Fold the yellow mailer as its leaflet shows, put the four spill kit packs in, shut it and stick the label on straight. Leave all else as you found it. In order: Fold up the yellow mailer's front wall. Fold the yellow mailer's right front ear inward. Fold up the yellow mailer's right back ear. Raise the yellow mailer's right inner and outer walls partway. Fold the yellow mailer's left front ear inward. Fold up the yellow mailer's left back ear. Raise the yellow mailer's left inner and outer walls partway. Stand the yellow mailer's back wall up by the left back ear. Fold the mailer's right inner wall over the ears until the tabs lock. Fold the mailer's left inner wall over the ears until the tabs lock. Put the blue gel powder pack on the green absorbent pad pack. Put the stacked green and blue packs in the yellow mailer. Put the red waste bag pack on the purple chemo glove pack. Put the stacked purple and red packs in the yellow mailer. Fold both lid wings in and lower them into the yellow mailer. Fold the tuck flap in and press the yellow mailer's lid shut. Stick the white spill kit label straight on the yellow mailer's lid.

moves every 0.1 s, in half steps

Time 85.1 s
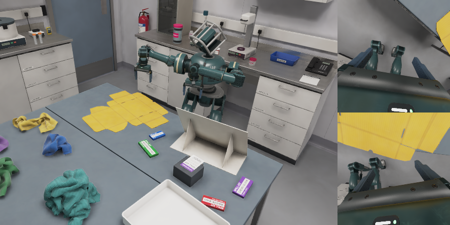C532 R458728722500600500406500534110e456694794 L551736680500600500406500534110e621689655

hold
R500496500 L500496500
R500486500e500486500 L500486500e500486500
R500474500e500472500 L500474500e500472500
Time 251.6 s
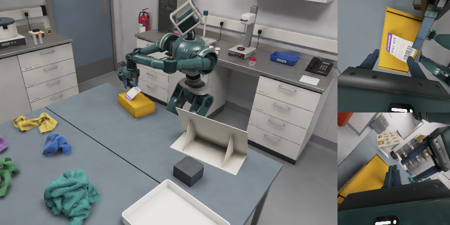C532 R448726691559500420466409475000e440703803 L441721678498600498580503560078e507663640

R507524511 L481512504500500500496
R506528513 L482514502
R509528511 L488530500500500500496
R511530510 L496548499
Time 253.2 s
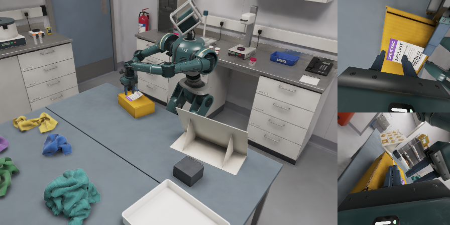C532 R451738695559500420466410475000e443708804 L437736679498600498580503560045e504671643

L500500500500500500496
hold
L500500500500500500496
hold
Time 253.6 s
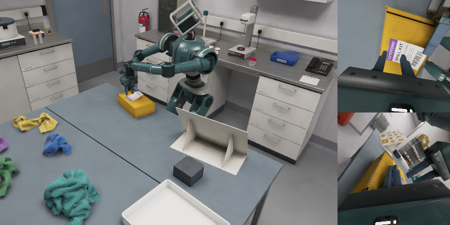C532 R451738695559500420466410475000e443708804 L437736679498600498580503560037e504671643

L500500500500500500496
hold
L500500500500500500496
hold
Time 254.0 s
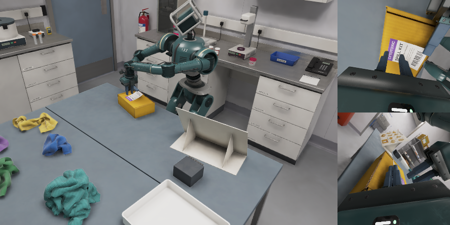C532 R451738695559500420466410475000e443708804 L437736679498600498580503560029e504671643

L500500500500500500496
hold
L500500500500500500496
hold
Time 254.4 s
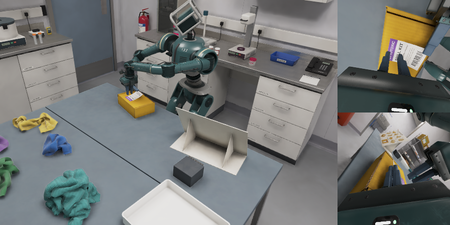C532 R451738695559500420466410475000e443708804 L437736679498600498580503560021e504671643

L500502500500500500496
L500508500
L500518500
L500522500
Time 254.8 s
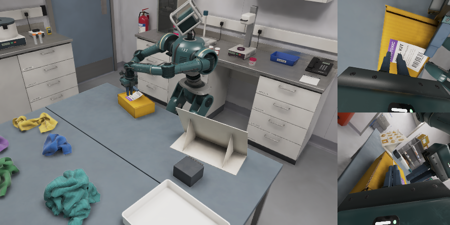C532 R451738695559500420466410475000e443708804 L437738679498600498580503560017e504672644

L500522500e497502504
L500522500e497504504
L500522500
L500524500
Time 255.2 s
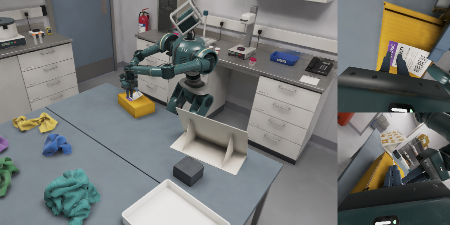C532 R451738695559500420466410475000e443708804 L437744679498600498580503560017e504674644

R500498500500500502512 L500522500
L500516500
hold
hold
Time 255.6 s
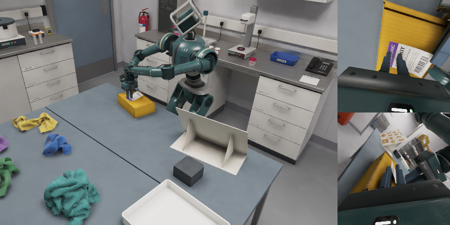C532 R451738695559500420466409475012e443707804 L437745679497600498580503560017e504675645

R498502502
R485502520
R468498540
R458482555
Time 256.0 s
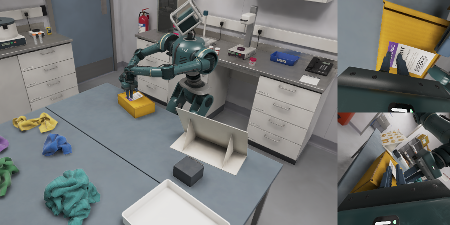C532 R447737701559500420466409475012e443706807 L437745679498600498580503560017e504675645

R453464560500500498540 L502510500
R451450564500500498540 L511496508
R448444568500500500540 L522482517
R450440568500500500535 L533486525
